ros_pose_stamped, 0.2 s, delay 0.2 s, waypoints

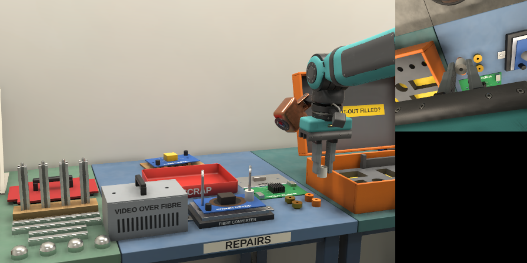R 496 -97 108, 0 1 -100, 18 98 1, 21. Camera -357 670 454, 87 -45 -23, -46 -89 0
pose: {position: {x: 0.4955, y: -0.0965, z: 0.1085}, orientation: {x: 0.089, y: 0.996, z: 0.005, w: 0.002}}
gripper: {position: 0.0206}

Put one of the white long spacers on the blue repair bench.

pose: {position: {x: 0.4924, y: -0.1057, z: 0.0271}, orientation: {x: 0.086, y: 0.996, z: 0.001, w: 0.001}}
gripper: {position: 0.0000}
